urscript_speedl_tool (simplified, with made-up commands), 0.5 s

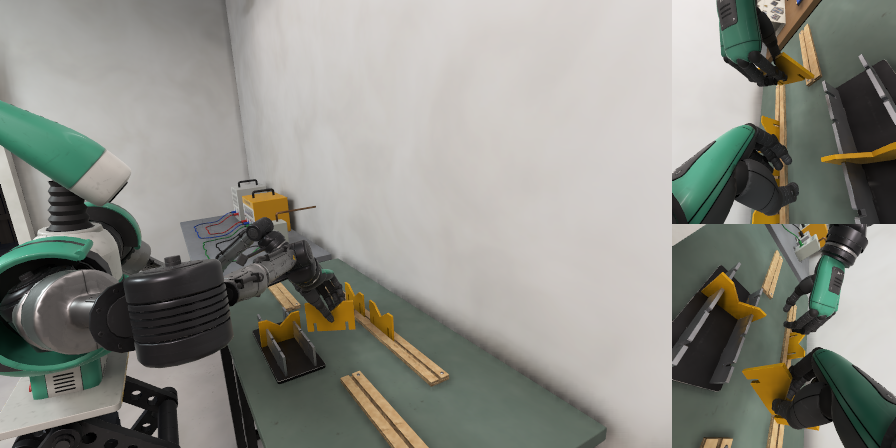R -48 413 776, 40 91 4, -11 1 99, 1, tips 15 38 124, 21 54 126, 4 53 124, -13 50 122, -28 50 109. L -111 433 941, 22 95 24, -78 2 63, 24, tips 15 -27 124, 21 -66 125, 4 -67 125, -13 -67 122, -28 -69 109. Base. Camera 548, -2 25 97, 100 8 0

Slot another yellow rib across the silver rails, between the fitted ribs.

right: speedl(in_tool([0.117, 0.021, -0.030, -0.25, -0.01, -0.63]), a=5)
right: rq_move(255)
right: set_thumb([0.000, 0.000, 0.000])
right: set_index([0.000, 0.000, 0.000])
right: set_middle([0.000, 0.000, 0.000])
right: set_ring([0.000, 0.000, 0.000])
right: set_little([0.000, 0.000, 0.000])
left: speedl(in_tool([-0.101, -0.031, 0.029, -0.23, -0.08, -0.61]), a=5)
left: rq_move(193)
left: set_thumb([0.000, 0.000, 0.000])
left: set_index([0.000, 0.000, 0.000])
left: set_middle([0.000, 0.000, 0.000])
left: set_ring([0.000, 0.000, 0.000])
left: set_little([0.000, 0.000, 0.000])
set_base([0.000, 0.000, 0.000])
